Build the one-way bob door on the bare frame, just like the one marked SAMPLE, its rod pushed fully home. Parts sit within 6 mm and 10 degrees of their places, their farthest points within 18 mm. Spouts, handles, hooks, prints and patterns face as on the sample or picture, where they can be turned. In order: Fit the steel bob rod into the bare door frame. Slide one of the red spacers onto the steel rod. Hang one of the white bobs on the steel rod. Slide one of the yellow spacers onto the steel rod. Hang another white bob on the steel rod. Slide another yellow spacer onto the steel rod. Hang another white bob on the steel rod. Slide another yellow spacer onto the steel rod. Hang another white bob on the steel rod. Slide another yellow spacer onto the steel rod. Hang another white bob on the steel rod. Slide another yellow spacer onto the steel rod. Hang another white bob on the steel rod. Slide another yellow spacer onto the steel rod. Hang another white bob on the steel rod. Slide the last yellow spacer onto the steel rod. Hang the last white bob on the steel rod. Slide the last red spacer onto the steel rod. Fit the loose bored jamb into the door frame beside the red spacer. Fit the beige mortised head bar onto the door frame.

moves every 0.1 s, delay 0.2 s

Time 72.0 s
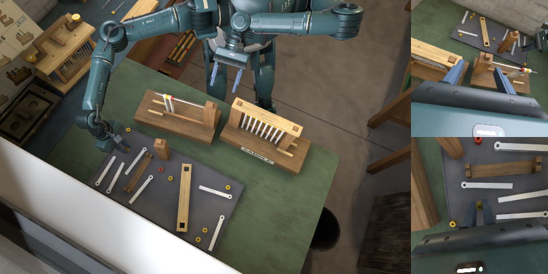C568 R429754342537592487469500405015e425687419 L519705379475567430405499532067e604652403

R511487519494500482500
R511487519494500482500
R511487519494499483500
R511486520494499483500
R511486520495500483500e499511524
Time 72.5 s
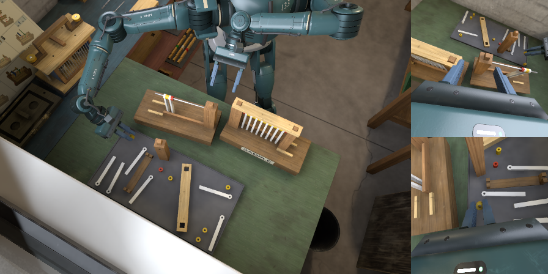C568 R435746352564573478468500405015e421691434 L519705379475567430405499532067e604652403

R510486520495500482500e500511523
R510486519494499482500e501512520
R509486520494499483500e501510519
R510485520494500483500e502510521
R509485520495500483500e503512520
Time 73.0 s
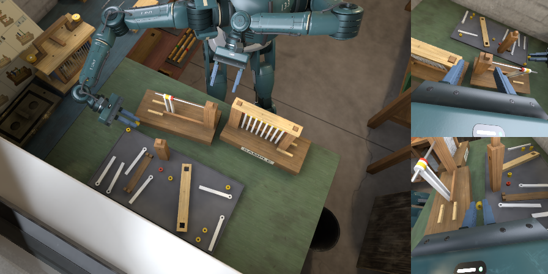C568 R440738363584546472469500405015e420697446 L519705379475567430405499532067e604652403

R509485520494499483500
R509485520494499483500
R508485520494500482500
R508486520494500482500
R509488519494500483500
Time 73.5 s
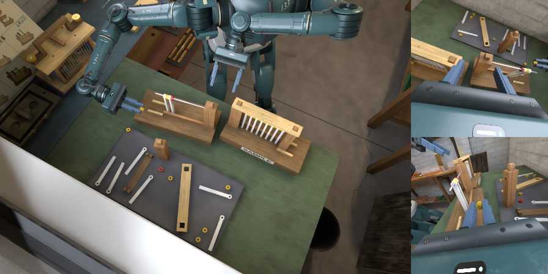C568 R445730374594514469469500405015e422703457 L519705379475567430405499532067e604652403

R510491518494499483500
R511495514495499485500
R511499510496500487500
R509500506497500491500
R505501504498500495500
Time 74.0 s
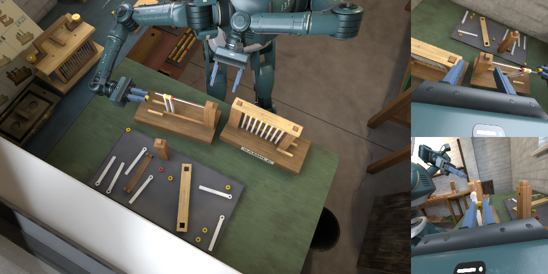C568 R451725383593482469469500405015e426711466 L519705379475567430405499532067e604652403

hold
R501501501500500499500
hold
hold
hold
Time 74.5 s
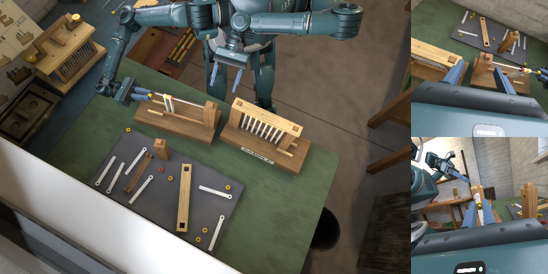C568 R453726384592474469468500405015e427714467 L519705379475567430405499532067e604652403

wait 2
R502496501
R505493503
R507492504
R508493502
R510495499
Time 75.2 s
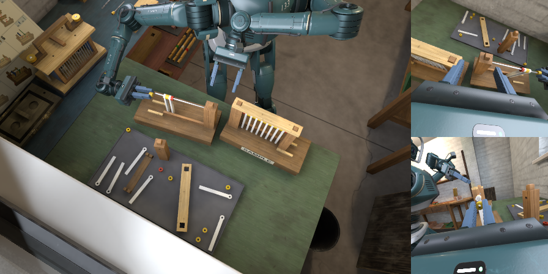C568 R454724385592474469468500405015e428713469 L519705379475567430405499532067e604652403

R512498497
R516500495
R520500493
R518499493
R514499495e502505499
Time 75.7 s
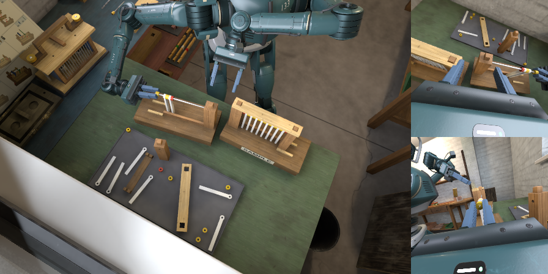C568 R461722384592474469468500405015e428713470 L519705379475567430405499532067e604652403

R507500498
hold
hold
R500500500
R500500500500500500513
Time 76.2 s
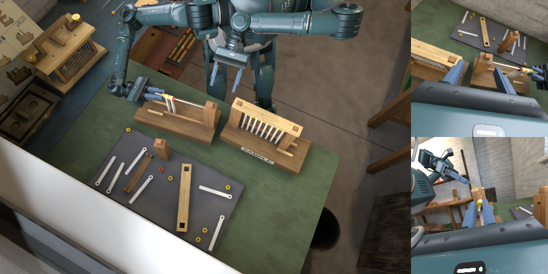C568 R466722382592474469468500405015e429715470 L519705379475567430405499532067e604652403

hold
hold
hold
hold
R496501501
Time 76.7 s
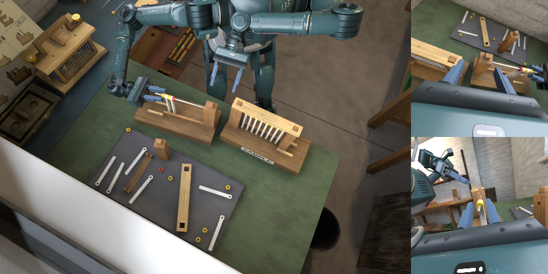C568 R466722382592474469468500405028e429715470 L519705379475567430405499532067e604652403

R491500503
R485495505501499502500
R481488507503498505490
R481477507505497509500
R484469505506496511500
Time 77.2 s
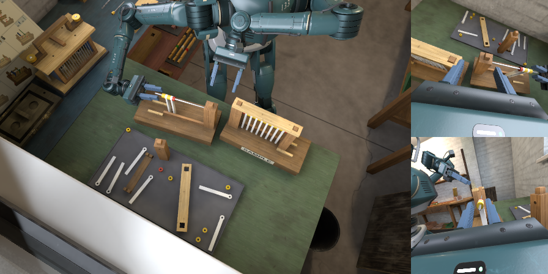C568 R461721384592476470469500405027e428713470 L519705379475567430405499532067e604652403

R494471497506495513500
R506479486507494514500
R518491474508495514500
R527501466507495513500
R532506462507495513500e491488459
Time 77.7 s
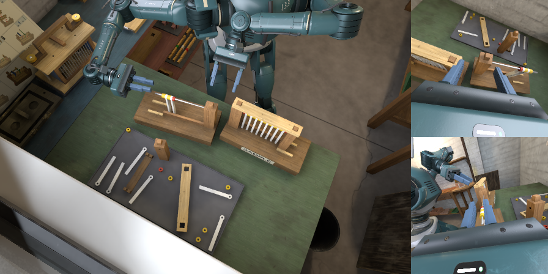C568 R458708381597502477477506403018e424701468 L519705379475567430405499532067e604652403

R534508460508495514500
R534508459507495514500
R534509459507495514500
R533509460507496515500
R533509460506497515500
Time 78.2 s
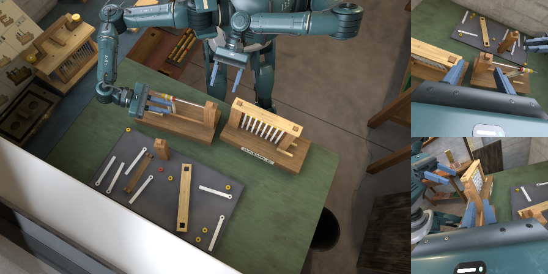C568 R476711360595529489485514402018e420693445 L519705379475567430405499532067e604652403

R533508459505498515500
R532508459504499516500
R532508459503499516500
R532508459503499516500e531482448
R532508458503500517500
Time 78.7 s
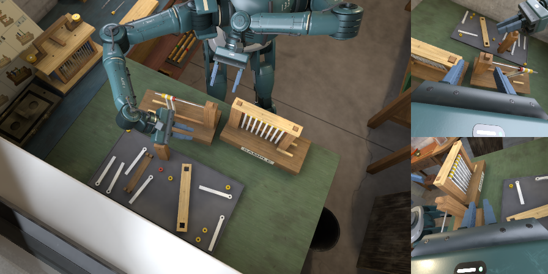C568 R494717338583556499485520403018e427685415 L519705379475567430405499532067e604652403

R531508458502500517500
R530511460502500517500
R528514462502500517500
R523523466500501516500
R518533471498502516500
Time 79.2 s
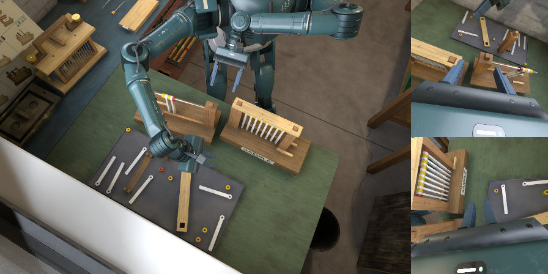C568 R512722316561579503481519404018e449676387 L519705379475567430405499532067e604652403

R512542476497503516500
R509548480495504516500e531507485
R507547483495504514500
R505540486495503512500
R503529490496502508500
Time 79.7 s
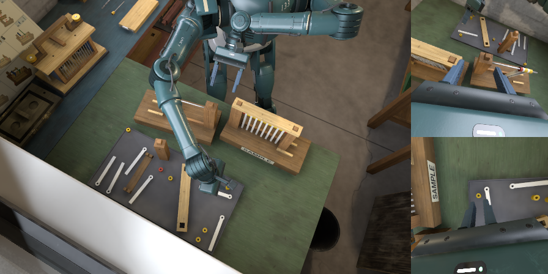C568 R521742303535593497473508404018e472678374 L519705379475567430405499532067e604652403

R502517494498502505500
R500508498
hold
hold
R500500500
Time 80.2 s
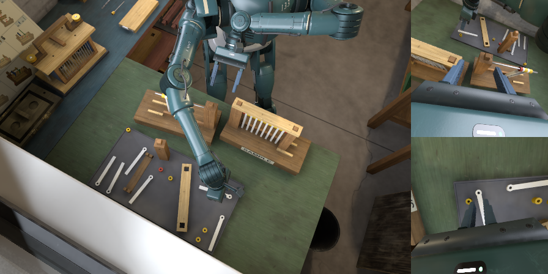C568 R522753299525597492469500405018e480682371 L519705379475567430405499532067e604652403

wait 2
R500504500
R500510500
R500517500
R500521500
R500518500
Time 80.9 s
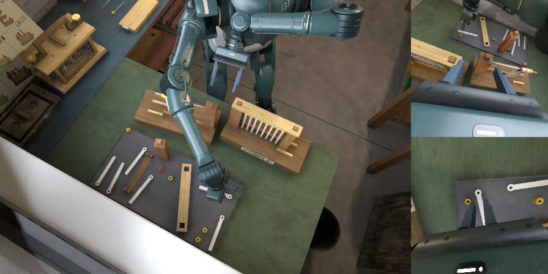C568 R522755299525596492469500405018e480684371 L519705379475567430405499532067e604652403

R500512499
R500506500
R500503500
hold
hold
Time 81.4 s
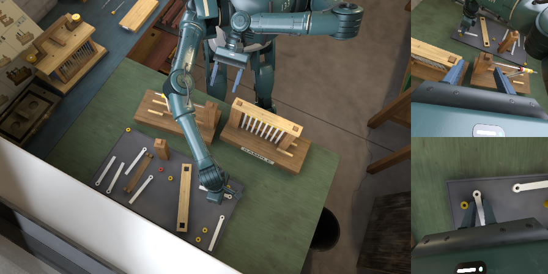C568 R522763299525596492469501405018e482688371 L519705379475567430405499532067e604652403

R500500500500500501482
hold
hold
hold
hold
hold
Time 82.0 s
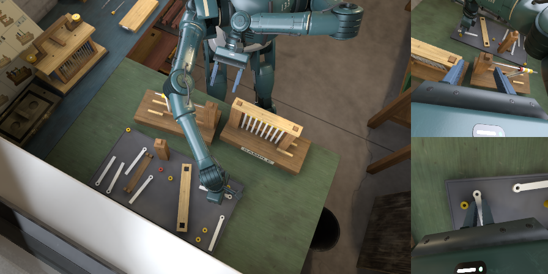C568 R522763299524597492469500405012e482688371 L519705379475567430405499532067e604652403

R500495501500500499500
R499487502
R496475506502500496500
R494465511504499493500
R491457516505499490500
R489452520507499487500
R488450523507500485500e467482516
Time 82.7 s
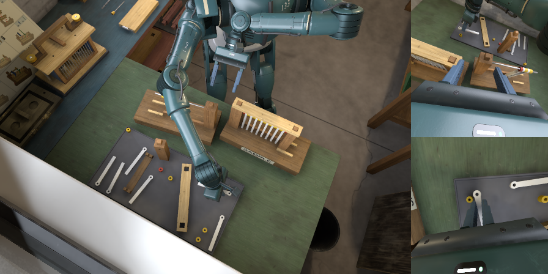C568 R521753301530595495470504405012e476683372 L519705379475567430405499532067e604652403

R487449523506500485500
R486450523504500484500
R485452523501500483500
R482460525499501483500
R478470528498501483500
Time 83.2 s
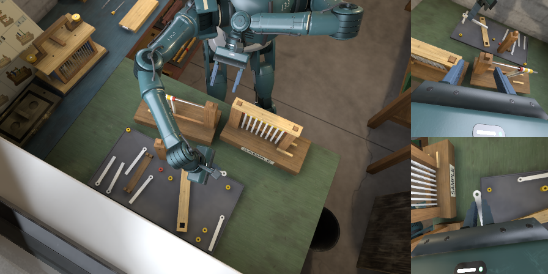C568 R514727313554584504473522406012e457675381 L519705379475567430405499532067e604652403

R471485531498501483500
R466495533498501483500
R464502535498501483500
R463505536497501484500
R462506536496502484500
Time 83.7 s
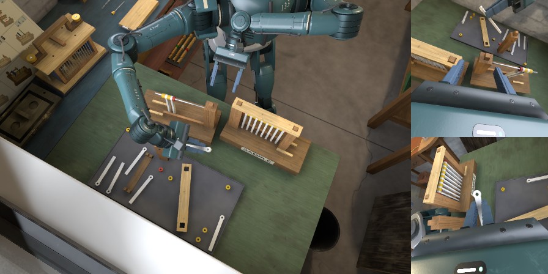C568 R500713328578563500478526406012e435680401 L519705379475567430405499532067e604652403

R461506536495503485500
R461505536494503486500
R461505535493504486500
R461505535492504486500e493511545 Le500500500
R460505535492504486500
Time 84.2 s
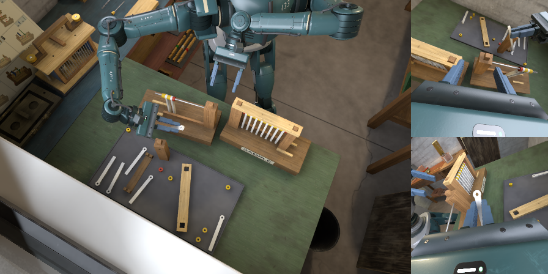C568 R479716348592538491481524405012e422688428 L519705379475567430405499532067e604652403

R460505535491504486500
R460506536492505487500
R461505535492505487500
R465505535491504486500e504512526
R476508535491504486500
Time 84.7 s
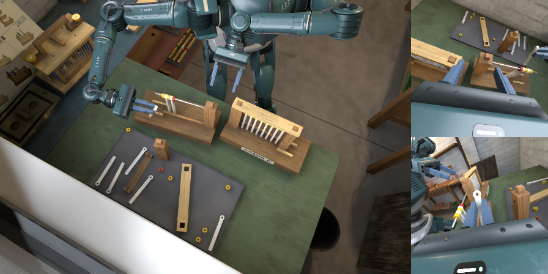C568 R457718367597510478477514404012e420693450 L519705379475567430405499532067e604652403

R490510534492504487500
R505510531493504488500
R515510526493504489500
R515508518495503493500
R511505510498501496500
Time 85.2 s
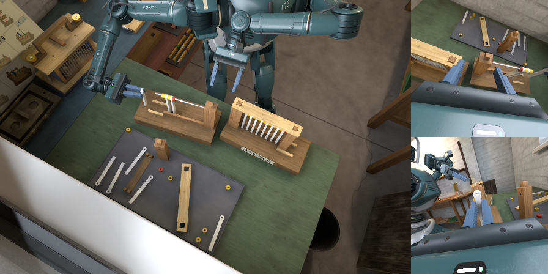C568 R448722386594482470471506404012e423700465 L519705379475567430405499532067e604652403

R506503505499500498500
hold
hold
R500500500
hold
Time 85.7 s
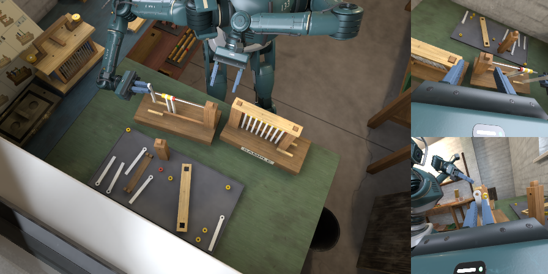C568 R452725391591473469468503405012e425703470 L519705379475567430405499532067e604652403

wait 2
R502501495
R503503490
R504506488
R505508489
R506507493
R507505496
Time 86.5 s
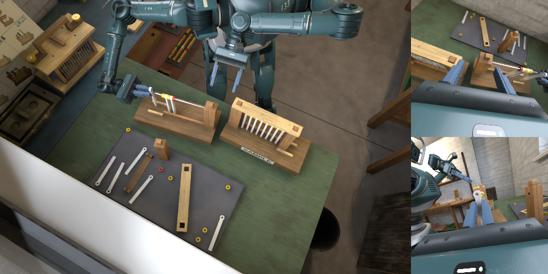C568 R454727387591473469469503405012e424704467 L519705379475567430405499532067e604652403

R509503497
R512501496
R516500495
R520499493
R518499494
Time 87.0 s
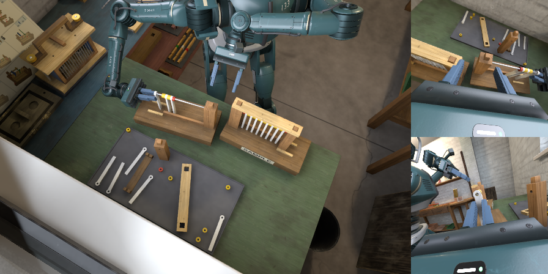C568 R459729385591473469469503405012e424705465 L519705379475567430405499532067e604652403

R513500496
R507500498
hold
hold
hold
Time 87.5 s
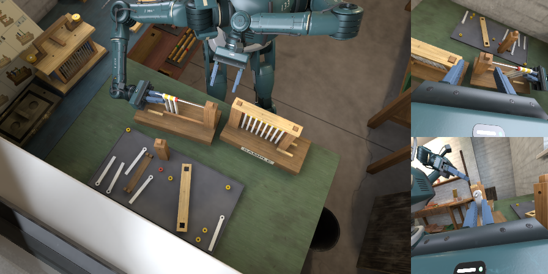C568 R466728383591473469468503405012e424705464 L519705379475567430405499532067e604652403

R500500500499500500517
hold
hold
hold
hold
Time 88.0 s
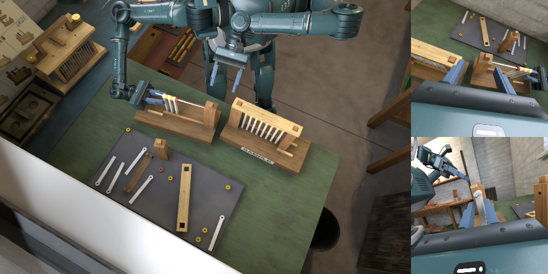C568 R466728383591473469468502405028e424705464 L519705379475567430405499532067e604652403

hold
R497501501
R493502502
R486501501501500502500
R476499498503501504500
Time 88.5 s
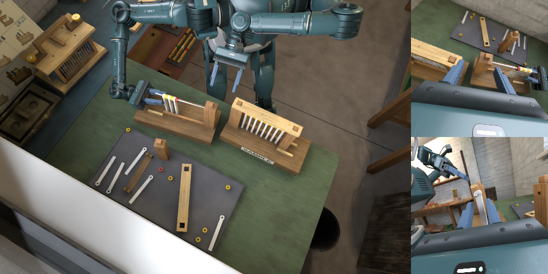C568 R465728383591473469469502405029e424705464 L519705379475567430405499532067e604652403

R467496493504502506500
R462491486506503509500
R468489479507503511500
R481489475508503512500
R500491471509504513500
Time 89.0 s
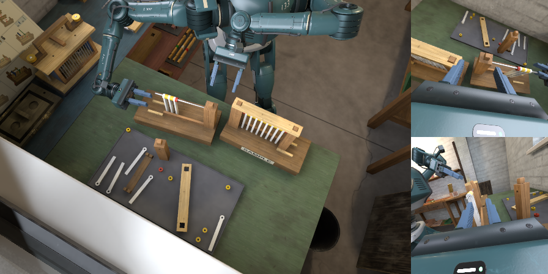C568 R450726379592486464465506407029e423701462 L519705379475567430405499532067e604652403

R520495469509504514500e498490495
R533498467508504513500e498491493
R540499466508504513500e498491490
R542500467509505513500
R542499467509505513500
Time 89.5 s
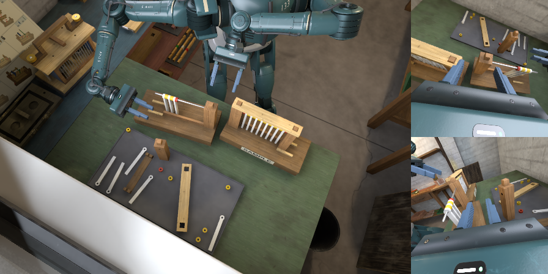C568 R457723362590515459457510410029e421694457 L519705379475567430405499532067e604652403

R542500467509504514500
R543499467508504514500
R542499468508504513500
R542499468509504513500
R541500468509504513500
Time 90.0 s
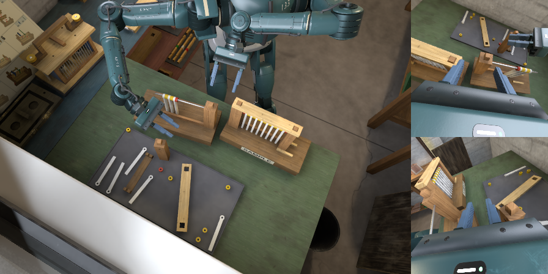C568 R480723344579544457448512416029e420688443 L519705379475567430405499532067e604652403

R541500468509504513500
R540499468509505513500
R540498467509505514500
R539500468509505514500e533490443 Le500501500
R538503469508505513500e538485447
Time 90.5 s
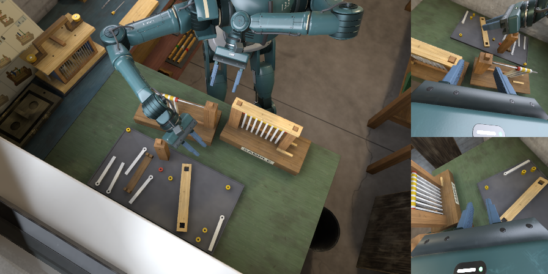C568 R503723327562568461439511421029e427687415 L519705379475567430405499532067e604652403

R533510472508504513500
R527522476509504514500
R521534480508504514500
R515545484508504513500 L500500500
R510548487508504512500
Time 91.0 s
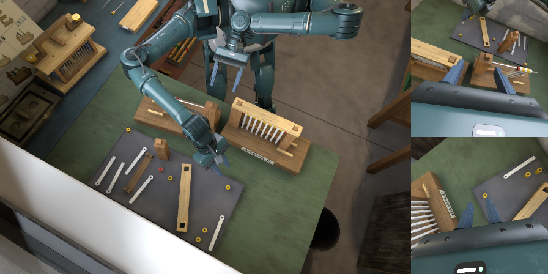C568 R521729312539587470431506428029e448682388 L519705379475567430405499532067e604652403

R508544488507503511500
R506534491505502509500
R504522495503502506500
R502511497
R501504499500501501500
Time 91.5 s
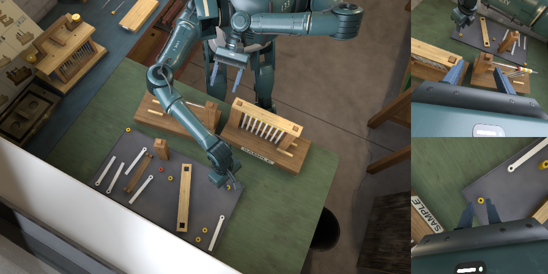C568 R526751306519596480427501432029e467687375 L519705379475567430405499532067e604652403

hold
hold
hold
R500500499
hold
hold
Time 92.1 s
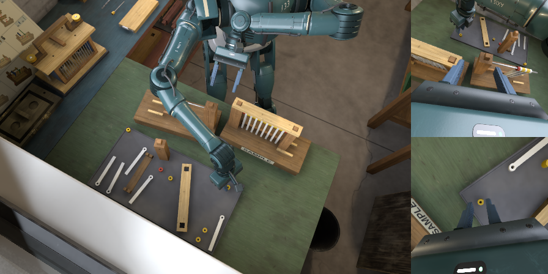C568 R527753305517596480426500433029e470688374 L519705379475567430405499532067e604652403

hold
R500504500
R500509500
R500516500
R500521499501499500500
R500518499
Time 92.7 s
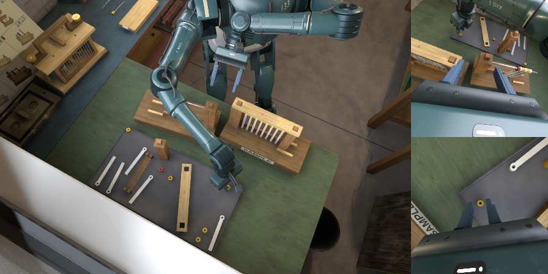C568 R527756305518596480426500433029e470688374 L519705379475567430405499532067e604652403

R500512500500500500500
R500506500
hold
hold
R500500500500500500471
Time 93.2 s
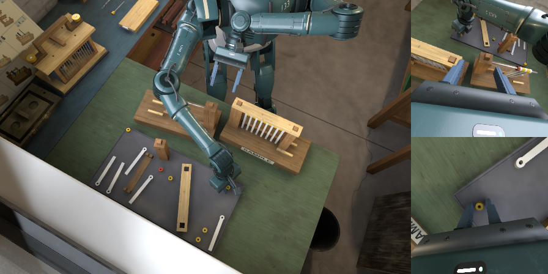C568 R527763305518597481426500432029e472692374 L519705379475567430405499532067e604652403

hold
hold
hold
hold
hold
hold
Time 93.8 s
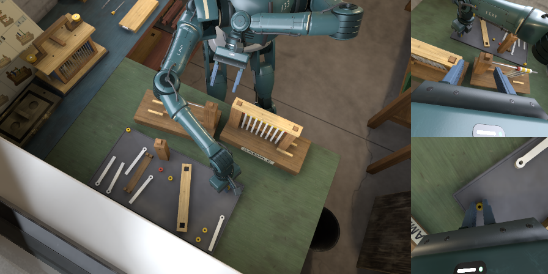C568 R527763305518597481426500432015e472692374 L519705379475567430405499532067e604652403

hold
R500495501
R499487502500501499500
R497475505500501496500
R494465508500501493500
R490458513499502490500
R488453517499504487500e462485521
R486451519500504485500e463486523
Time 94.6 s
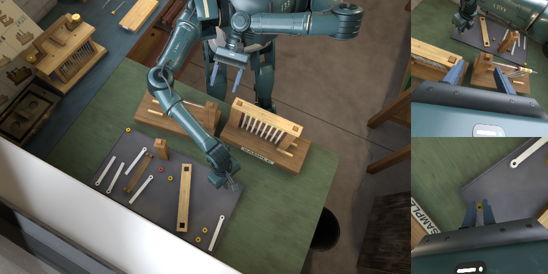C568 R525753307523595480425504433015e466689376 L519705379475567430405499532067e604652403

R486451519500503484500
R485452520500503484500
R485453520499504484500
R481460522499504484500
R477469523500504485500
